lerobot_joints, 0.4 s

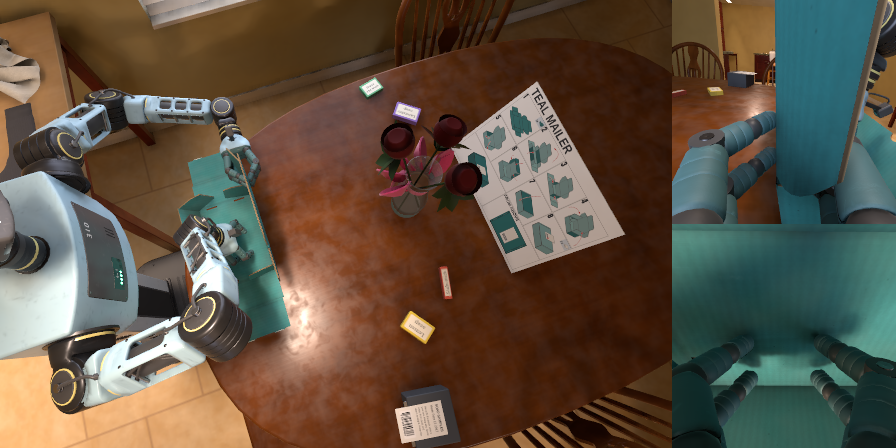R joints 111 4 -125 120 75 -58 28, 349 5 768, 29 0 -96, -2 100 0, 50, tips 19 -33 131, 19 33 131, -19 33 131, -19 -33 131. L joints 11 51 -25 95 143 -70 -2, 424 141 864, 1 -100 0, -100 -1 7, 0, tips 19 1 127, 19 -12 129, -19 -12 129, -19 1 128. Torso joints 594. Base. Camera 511 -300 1825, 10 25 -96, 94 -34 1
{"right_j1.pos": 111.3, "right_j2.pos": 4.0, "right_j3.pos": -124.7, "right_j4.pos": 120.1, "right_j5.pos": 75.4, "right_j6.pos": -58.0, "right_j7.pos": 27.9, "right_grip.pos": 45, "right_thumb_x.pos": 18.6, "right_thumb_y.pos": -33.2, "right_thumb_z.pos": 130.9, "right_index_x.pos": 18.6, "right_index_y.pos": 33.2, "right_index_z.pos": 130.7, "right_middle_x.pos": -18.6, "right_middle_y.pos": 32.7, "right_middle_z.pos": 131.3, "right_ring_x.pos": -18.6, "right_ring_y.pos": -32.7, "right_ring_z.pos": 130.8, "left_j1.pos": 11.4, "left_j2.pos": 51.1, "left_j3.pos": -25.2, "left_j4.pos": 95.2, "left_j5.pos": 142.8, "left_j6.pos": -69.9, "left_j7.pos": -1.5, "left_grip.pos": 0, "left_thumb_x.pos": 18.6, "left_thumb_y.pos": 1.2, "left_thumb_z.pos": 127.5, "left_index_x.pos": 18.6, "left_index_y.pos": -12.3, "left_index_z.pos": 129.1, "left_middle_x.pos": -18.6, "left_middle_y.pos": -12.4, "left_middle_z.pos": 129.5, "left_ring_x.pos": -18.6, "left_ring_y.pos": 0.6, "left_ring_z.pos": 128.4, "t1.pos": 593.9, "forward.pos": 0.0, "left.pos": 0.0, "turn_left.pos": 0.0}

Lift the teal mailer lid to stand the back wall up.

{"right_j1.pos": 105.4, "right_j2.pos": 0.9, "right_j3.pos": -129.6, "right_j4.pos": 116.4, "right_j5.pos": 67.9, "right_j6.pos": -55.5, "right_j7.pos": 32.3, "right_grip.pos": 43, "right_thumb_x.pos": 19.6, "right_thumb_y.pos": -31.1, "right_thumb_z.pos": 132.0, "right_index_x.pos": 18.6, "right_index_y.pos": 33.1, "right_index_z.pos": 131.3, "right_middle_x.pos": -18.6, "right_middle_y.pos": 32.8, "right_middle_z.pos": 131.3, "right_ring_x.pos": -18.6, "right_ring_y.pos": -32.8, "right_ring_z.pos": 130.8, "left_j1.pos": 11.4, "left_j2.pos": 47.4, "left_j3.pos": -27.4, "left_j4.pos": 88.3, "left_j5.pos": 140.9, "left_j6.pos": -72.7, "left_j7.pos": -6.5, "left_grip.pos": 0, "left_thumb_x.pos": 18.5, "left_thumb_y.pos": -9.0, "left_thumb_z.pos": 121.2, "left_index_x.pos": 18.6, "left_index_y.pos": 9.7, "left_index_z.pos": 117.2, "left_middle_x.pos": -18.6, "left_middle_y.pos": 10.5, "left_middle_z.pos": 116.7, "left_ring_x.pos": -18.6, "left_ring_y.pos": -20.5, "left_ring_z.pos": 113.7, "t1.pos": 631.5, "forward.pos": -0.1, "left.pos": 0.1, "turn_left.pos": 0.0}
